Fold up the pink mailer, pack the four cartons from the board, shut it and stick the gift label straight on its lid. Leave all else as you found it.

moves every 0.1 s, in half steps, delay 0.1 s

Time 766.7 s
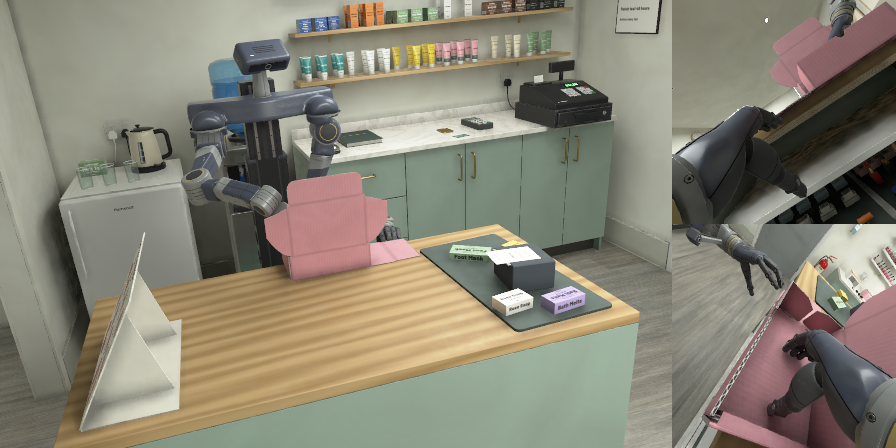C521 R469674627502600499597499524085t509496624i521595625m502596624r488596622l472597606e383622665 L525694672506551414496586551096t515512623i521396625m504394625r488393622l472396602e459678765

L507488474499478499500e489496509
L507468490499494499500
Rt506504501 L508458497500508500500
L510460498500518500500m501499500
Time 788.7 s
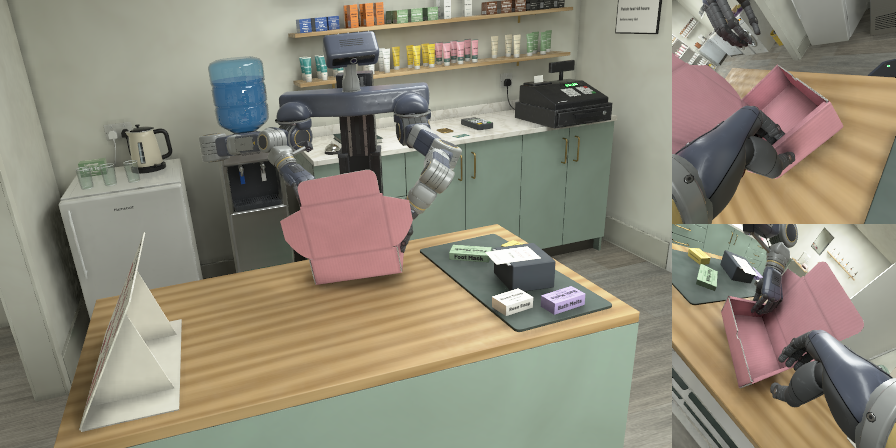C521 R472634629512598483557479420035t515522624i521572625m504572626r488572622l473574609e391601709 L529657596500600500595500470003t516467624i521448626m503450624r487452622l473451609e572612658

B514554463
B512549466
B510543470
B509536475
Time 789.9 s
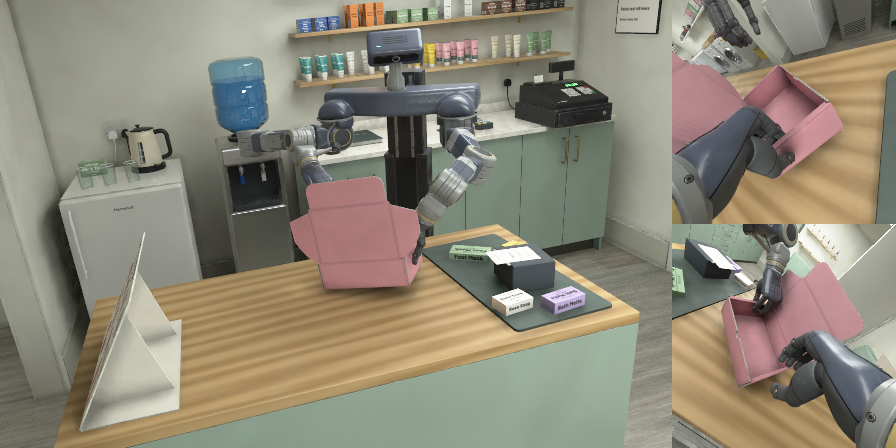C521 R484634621509598481541479411035t515522624i521572625m504572626r488572622l473574609e420601714 L534656578500600500588500453003t515467624i521448626m503450624r487452622l472451609e589612631

hold
L493502529
L486504555500498500500
L484504569499496501500
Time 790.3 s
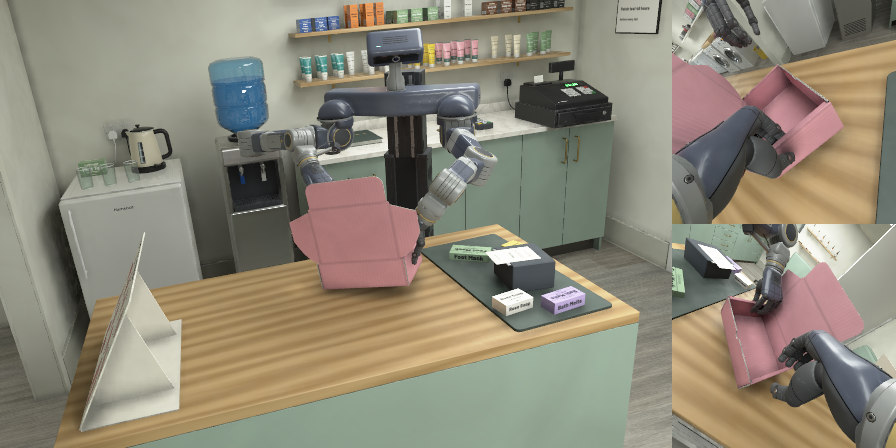C521 R484634621509598481541479411035t515522624i521572625m504572626r488572622l473574609e420601714 L533657580501600500588500453003t515467624i521448626m503450624r487452622l473451609e591614631

L481504575500496503500
L481510572t500464483i497528484m502511493
L484520556501498501500e525528511
L490528534
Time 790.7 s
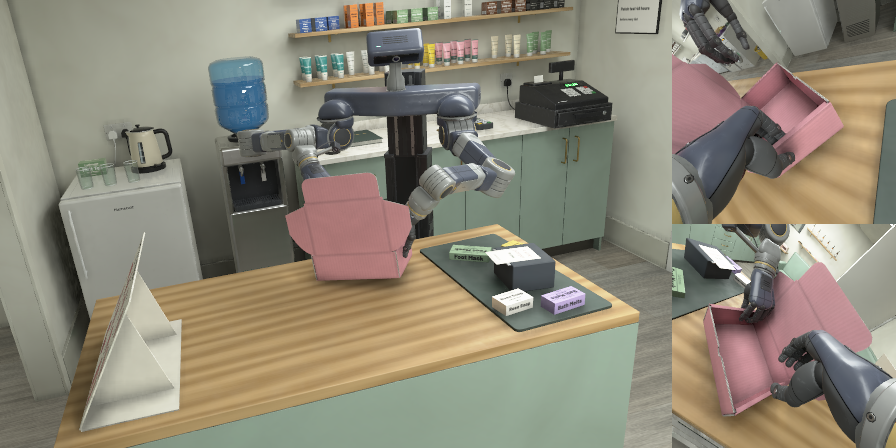C521 R484634621509598481541479411035t515522624i521572625m504572626r488572622l473574609e420601714 L529659595500600500589500455003t515467624i521449626m504450624r487452622l473451609e603624634

L497532516m498507496
L500526506t500463482i497527485m497505497
L501512501
Lt501463482m499508495
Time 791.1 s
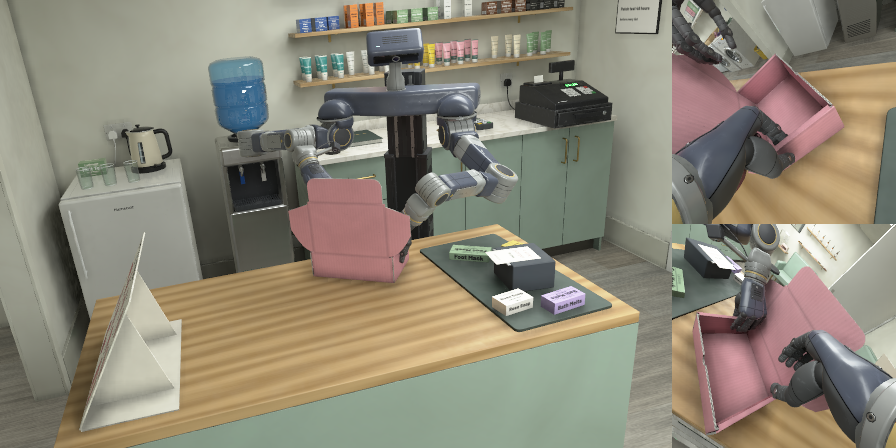C521 R484634621509598481541479411035t515522624i521572625m504572626r488572622l473574609e420601714 L528665600500600500590500456003t514468624i521449625m506450624r487452622l473451609e605628635

hold
Lt502463482m500510495
hold
Lt501472489i498521490m501507496r501505498
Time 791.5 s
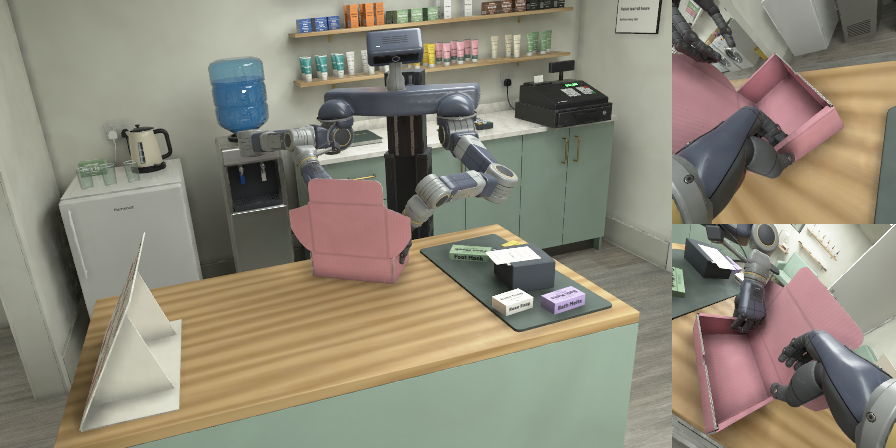C521 R484634621509598481541479411035t515522624i521572625m504572626r488572622l473574609e420601714 L528665600500600500590501456003t514468624i521450626m503450624r487451622l473451609e605628635

Lt500490497i499507497m502503498r500501499
L503494503t500501500i500499500m501499500r500499500
L503470503t500501500i500498500m500498500r500498500l500498500
L503440503t500502500i500497500m500497500r500497500l500496500
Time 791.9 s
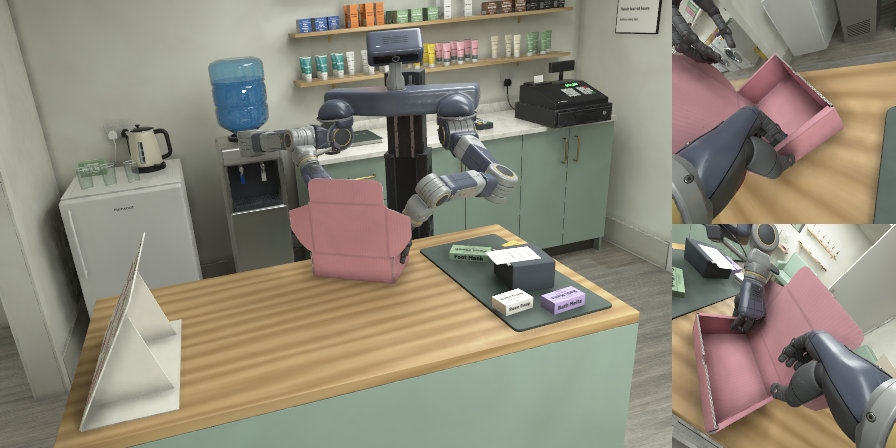C521 R484634621509598481541479411035t515522624i521572625m504572626r488572622l473574609e420601714 L528664600500600500590500456007t514470624i521448626m503449624r487451622l473451609e605628635

L502424504t500503500i500497500m500496500r500496500l499495500e495460488
R498498509 L502420504500498500500t500503499i500493499m500493500r500493500l500493500e497458489
R485498535 L513432506500492500500t500509500i500483500m500486501r501485500l500481500e512468495
R473498562500502500500 L523450510499482499500t501516500i500477500m501478501r500476500l500474500
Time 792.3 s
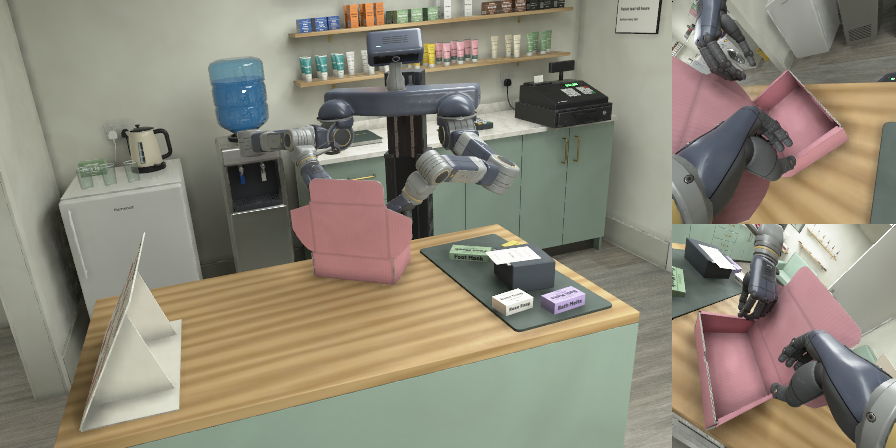C521 R483634622509598481541479411035t515522624i521572625m504572626r488572622l473574609e420601715 L528648600499600500590501457015t514473624i521443625m503443624r487445622l472444609e605621633

R469498577 L532472513497472497500t501522500i500476500m501476501r500474500l500474501
R467498578e486510584 L536490514496466499500t500525500i500474499m501475500r500473500l500477498
R467500575500500500500 L539500514496464499500t500520500i500478500m500479500r500481500l501483496
R470500570500502500500 L540504512496462499500t500510500i500486500m500484500r500484499l501488496
